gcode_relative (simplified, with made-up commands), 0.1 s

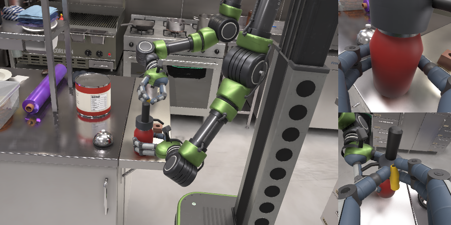R 407 149 174, 11 93 -35, 96 -2 27, 6, tips 0 -13 144, 12 8 146, -12 11 146. L 407 218 56, 75 -64 -17, -65 -76 0, 57, tips 0 38 145, 12 -36 146, -12 -37 146. Base. Camera 330 1110 652, 0 -88 -48, -99 -5 9

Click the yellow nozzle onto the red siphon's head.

T1 G91 G1 X1.9 Y5.3 Z2.8 A3.1 B1.3 C-1.7 S0.0
T2 G91 G1 X0.0 Y0.0 Z0.0 A0.0 B0.0 C0.0 S42.1
